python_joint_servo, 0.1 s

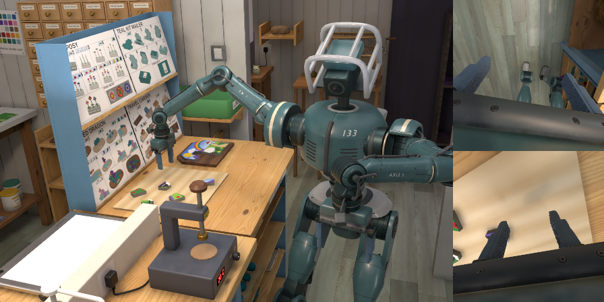R joints 22 121 -73 76 136 -59 34, 149 -722 77, -1 1 -100, -100 -6 1, 62. L joints 108 36 -95 77 103 -98 41, 537 215 211, 0 0 -100, 0 -100 0, 110. Torso joints 378. Base. Camera 1457 554 886, -74 -54 -39, -57 82 -5
right.servo_j([0.385, 2.114, -1.273, 1.333, 2.376, -1.036, 0.592])
right.gripper.move(0.062)
left.servo_j([1.882, 0.627, -1.667, 1.339, 1.795, -1.714, 0.717])
left.gripper.move(0.110)
torso.move(0.378)
base.move(0.000, 0.000, 0.000)

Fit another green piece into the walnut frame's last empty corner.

right.servo_j([0.242, 2.028, -1.046, 1.258, 2.320, -1.083, 0.757])
left.servo_j([1.884, 0.626, -1.666, 1.337, 1.797, -1.716, 0.717])
torso.move(0.377)
